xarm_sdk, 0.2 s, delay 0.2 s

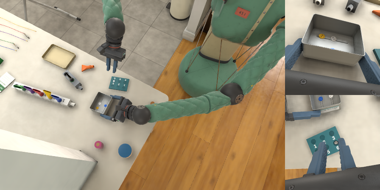R 663 -570 118, 50 -1 -87, -2 -100 0, 22. L 824 -534 23, -2 -91 -42, -100 2 0, 100. Camera 1035 -248 937, -34 -14 -93, -36 93 -1
right.set_servo_cartesian([663.1, -570.2, 118.3, -179.8, -29.9, -1.0])
right.set_gripper_position(172)
left.set_servo_cartesian([824.0, -534.2, 23.5, 179.4, -65.1, -90.4])
left.set_gripper_position(769)

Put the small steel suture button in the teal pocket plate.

right.set_servo_cartesian([663.2, -570.4, 118.3, -179.8, -29.9, -1.0])
left.set_servo_cartesian([823.9, -534.5, 23.7, 180.0, -64.7, -91.0])
left.set_gripper_position(850)
